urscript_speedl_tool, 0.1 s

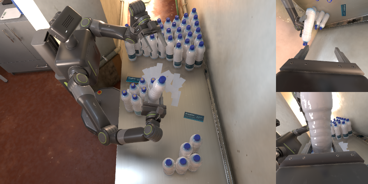R -36 823 482, 6 9 99, 95 31 -8, 59. L -2 680 654, 40 50 -77, 71 35 60, 90. Camera 1151, -12 85 51, 99 14 0

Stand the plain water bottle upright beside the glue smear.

speedl(in_tool([-0.181, -0.005, -0.138, -0.25, -0.02, -0.30]), a=5) # right
rq_move(143) # right
speedl(in_tool([0.000, 0.000, 0.000, 0.00, 0.00, 0.00]), a=5) # left
rq_move(47) # left
